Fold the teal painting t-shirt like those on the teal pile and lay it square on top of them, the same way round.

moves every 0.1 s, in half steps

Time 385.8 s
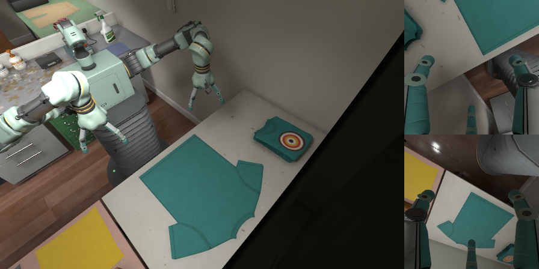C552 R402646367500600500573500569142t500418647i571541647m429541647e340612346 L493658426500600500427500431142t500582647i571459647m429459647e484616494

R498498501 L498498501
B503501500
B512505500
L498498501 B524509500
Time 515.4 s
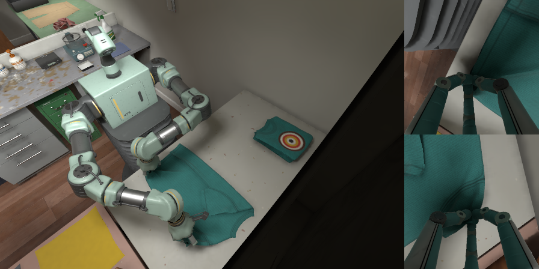C552 R476711294518596480470486406002t500491642i508504642m492505642e397647326 L426714370483597518596512524000t500506644i507500641m501492641e488651407

R510472516496500501500 L500488508493500504500
R513468517494502502500 L501486510491498504500
R518466520492502502500 L501486512491498504500
R518464520493502504500 L501484512491498506500
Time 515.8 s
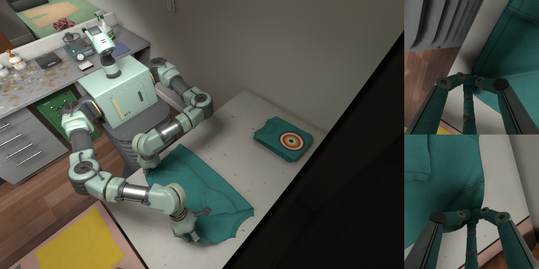C552 R478707296518596477469483406002t500491642i508504642m492505642e399643327 L426712371481597513596515524000t500506644i507500641m501492641e491651409

R521462524493502504500 L502486514491498506500
R524464527493502504500 L504484514489496507500
R527468530493502504500 L502486516489496507500
R529470532492502502500 L505486517487496507500
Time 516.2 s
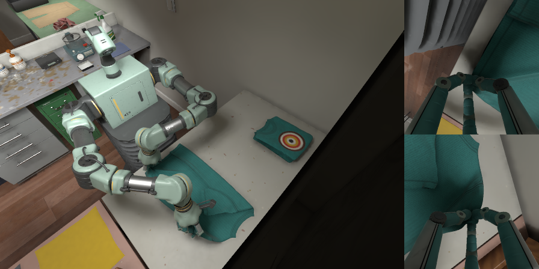C552 R482701299515595473469479407002t500491642i508504642m492505642e404639331 L427710373477597507595520525000t500506644i507500641m501492641e495651412

R530474534493504504500 L505490519490498509500
R531480533490504503500 L507490519489498507500
R532484535491502504500 L505492517489498507500
R532488535492502502500 L507494517489498507500
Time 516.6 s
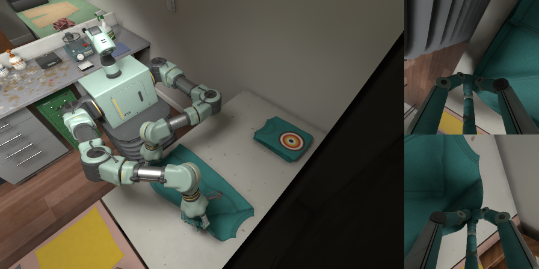C552 R487698305513594468467474409002t500491642i508504642m492505642e410637335 L428709375473596500593526525000t500506644i507500641m501492641e500653417

R530490534495502503500 L505496517491498506500
R527492530494502502500 L506496515491498506500
R524494527494502502500 L504496514493498504500
R518494522494502502500 L505496511495498503500
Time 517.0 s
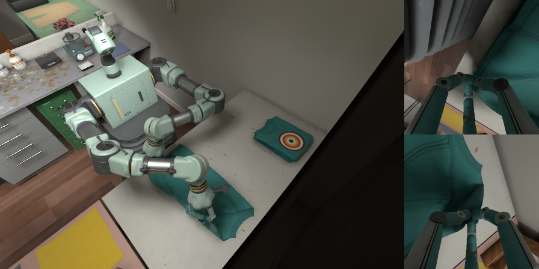C552 R492697309511593465467470411002t500491642i508504642m492505642e415636340 L429708378469595495592531524000t500506644i507500641m501492641e504656421

R512494515 L502496508497500503500
hold
hold
L497498503
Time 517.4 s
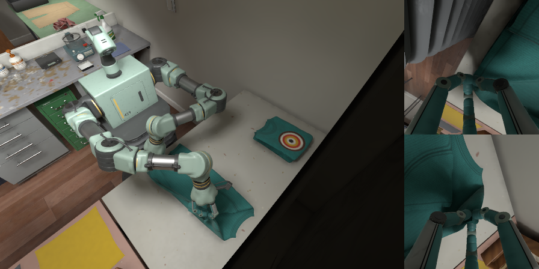C552 R494696311510592463466468411002t500491642i508504642m492505642e418636342 L429708379468595493591533524000t500506644i507501641m501493641e505656422

hold
hold
hold
R497498503
